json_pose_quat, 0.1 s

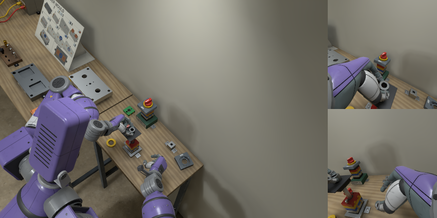R 485 -95 122, 5 72 -69, 100 -6 1, 15, tips 15 26 124, 16 69 126, 6 43 74, -10 40 66. L 495 51 180, 47 -45 -76, -69 -72 0, 11, tips 16 -29 124, 16 -64 125, 7 -45 63, -10 -43 56. Base. Camera 52 -519 1310, 45 40 -80, 75 -66 9
{"right": {"position": [0.485, -0.095, 0.122], "rotation": [0.265, -0.669, -0.632, -0.288], "gripper": 0.015, "thumb": [0.015, 0.026, 0.124], "index": [0.016, 0.069, 0.126], "middle": [0.006, 0.043, 0.074], "ring": [-0.010, 0.040, 0.066]}, "left": {"position": [0.495, 0.051, 0.180], "rotation": [0.131, 0.869, -0.351, 0.324], "gripper": 0.011, "thumb": [0.016, -0.029, 0.124], "index": [0.016, -0.064, 0.125], "middle": [0.007, -0.045, 0.063], "ring": [-0.010, -0.043, 0.056]}, "base": [0.000, 0.000, 0.000]}

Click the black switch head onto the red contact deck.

{"right": {"index": [0.016, 0.068, 0.126]}, "left": {"position": [0.495, 0.048, 0.175], "rotation": [0.126, 0.873, -0.341, 0.325], "gripper": 0.000, "thumb": [0.018, -0.048, 0.119], "index": [0.018, -0.047, 0.119], "ring": [-0.010, -0.044, 0.056]}}
